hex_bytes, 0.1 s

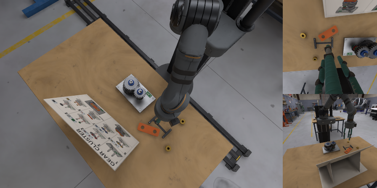R 124 796 161, 0 100 0, -100 0 10, 59. Base. Camera 953, 3 94 33, 100 -3 0

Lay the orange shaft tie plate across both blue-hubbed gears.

85086F8967F8802734675800800800
